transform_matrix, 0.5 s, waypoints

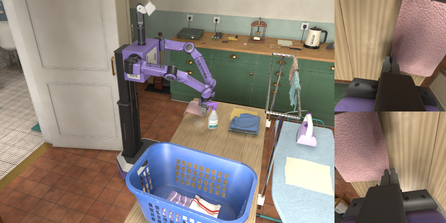R 568 -2 816, -4 0 -100, 100 0 -4, 6. L 568 146 816, -4 0 -100, -100 0 4, 6. Base. Camera 949 -1912 2032, -29 80 -53, 94 34 -1
right matrix: 0.002 0.999 -0.039 0.568 1.000 -0.002 -0.003 -0.002 -0.003 -0.039 -0.999 0.816; gripper: 0.006
left matrix: -0.003 -0.999 -0.042 0.568 -1.000 0.003 0.001 0.146 -0.001 0.042 -0.999 0.816; gripper: 0.006
base: 0.000 0.000 0.000

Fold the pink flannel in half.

right matrix: 0.001 0.999 -0.039 0.567 1.000 -0.001 -0.001 -0.002 -0.001 -0.039 -0.999 0.814; gripper: 0.000
left matrix: 0.001 -0.999 -0.039 0.565 -1.000 -0.001 0.004 0.146 -0.004 0.039 -0.999 0.814; gripper: 0.002
base: 0.000 0.000 0.001
